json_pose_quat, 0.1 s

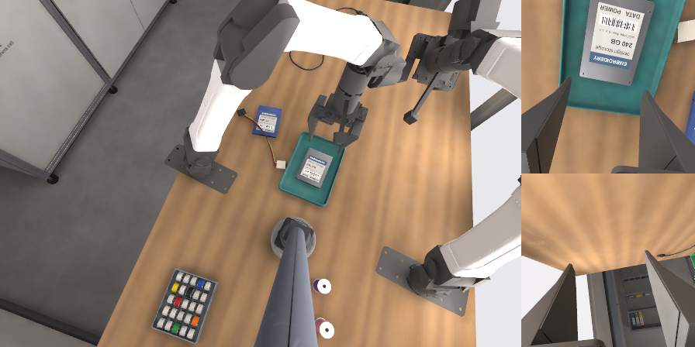R 500 -112 105, 64 14 -76, -19 98 2, 75. L 248 29 63, -22 -1 -97, -5 100 0, 75. Camera -109 27 621, 34 18 -92, 47 -88 0
{"right": {"position": [0.500, -0.112, 0.105], "rotation": [0.347, -0.086, 0.933, 0.043], "gripper": 0.075}, "left": {"position": [0.248, 0.029, 0.063], "rotation": [0.113, 0.023, -0.993, 0.001], "gripper": 0.075}}

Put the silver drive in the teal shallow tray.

{"left": {"position": [0.260, 0.029, 0.088], "rotation": [0.110, 0.024, -0.994, 0.006]}}
